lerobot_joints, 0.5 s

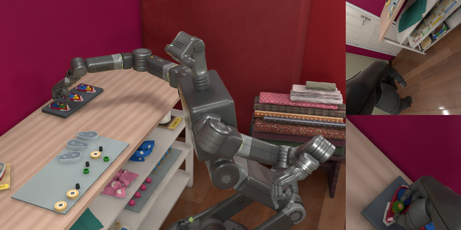R joints 98 61 -87 74 66 -62 41, 633 -477 865, 0 0 -100, 92 -38 0, 15, tips 16 25 124, 16 67 126, 6 44 67, -10 41 59, -21 41 54. L joints -51 -6 130 117 118 -110 -85, -121 463 921, 11 40 -91, -97 26 0, 12, tips 15 -27 124, 16 -65 126, 7 -44 74, -10 -40 66, -21 -39 59. Torso joints 182. Base. Camera 401 1533 1941, -13 -85 -51, -99 16 -1
{"right_j1.pos": 98.0, "right_j2.pos": 61.1, "right_j3.pos": -86.5, "right_j4.pos": 74.4, "right_j5.pos": 65.5, "right_j6.pos": -62.5, "right_j7.pos": 41.1, "right_grip.pos": 16, "right_thumb_x.pos": 15.6, "right_thumb_y.pos": 24.9, "right_thumb_z.pos": 124.2, "right_index_x.pos": 15.7, "right_index_y.pos": 66.6, "right_index_z.pos": 125.6, "right_middle_x.pos": 6.1, "right_middle_y.pos": 43.9, "right_middle_z.pos": 66.6, "right_ring_x.pos": -10.2, "right_ring_y.pos": 41.5, "right_ring_z.pos": 59.2, "right_little_x.pos": -21.4, "right_little_y.pos": 41.0, "right_little_z.pos": 53.8, "left_j1.pos": -51.1, "left_j2.pos": -6.4, "left_j3.pos": 129.8, "left_j4.pos": 117.3, "left_j5.pos": 118.4, "left_j6.pos": -110.3, "left_j7.pos": -84.7, "left_grip.pos": 12, "left_thumb_x.pos": 14.7, "left_thumb_y.pos": -27.5, "left_thumb_z.pos": 124.2, "left_index_x.pos": 15.7, "left_index_y.pos": -65.1, "left_index_z.pos": 125.9, "left_middle_x.pos": 6.7, "left_middle_y.pos": -43.7, "left_middle_z.pos": 73.8, "left_ring_x.pos": -9.7, "left_ring_y.pos": -40.1, "left_ring_z.pos": 65.8, "left_little_x.pos": -21.4, "left_little_y.pos": -38.9, "left_little_z.pos": 59.3, "t1.pos": 182.0, "forward.pos": 0.0, "left.pos": 0.0, "turn_left.pos": 0.0}

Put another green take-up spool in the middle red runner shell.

{"right_j1.pos": 102.7, "right_j2.pos": 61.9, "right_j3.pos": -87.5, "right_j4.pos": 82.4, "right_j5.pos": 65.2, "right_j6.pos": -68.6, "right_j7.pos": 45.6, "right_grip.pos": 19, "right_thumb_x.pos": 15.6, "right_thumb_y.pos": 23.9, "right_thumb_z.pos": 124.2, "right_index_x.pos": 14.7, "right_index_y.pos": 69.4, "right_index_z.pos": 125.6, "right_middle_x.pos": 6.1, "right_middle_y.pos": 43.8, "right_middle_z.pos": 70.1, "right_ring_x.pos": -10.2, "right_ring_y.pos": 41.3, "right_ring_z.pos": 62.8, "right_little_x.pos": -20.7, "right_little_y.pos": 38.4, "right_little_z.pos": 58.1, "left_j1.pos": -51.2, "left_j2.pos": -6.4, "left_j3.pos": 129.8, "left_j4.pos": 117.3, "left_j5.pos": 118.4, "left_j6.pos": -110.3, "left_j7.pos": -84.6, "left_grip.pos": 12, "left_thumb_x.pos": 14.8, "left_thumb_y.pos": -27.5, "left_thumb_z.pos": 124.1, "left_index_x.pos": 15.6, "left_index_y.pos": -65.2, "left_index_z.pos": 125.9, "left_middle_x.pos": 6.6, "left_middle_y.pos": -43.7, "left_middle_z.pos": 73.2, "left_ring_x.pos": -9.7, "left_ring_y.pos": -40.1, "left_ring_z.pos": 65.9, "left_little_x.pos": -20.8, "left_little_y.pos": -39.0, "left_little_z.pos": 58.7, "t1.pos": 181.6, "forward.pos": 0.0, "left.pos": 0.0, "turn_left.pos": 0.0}
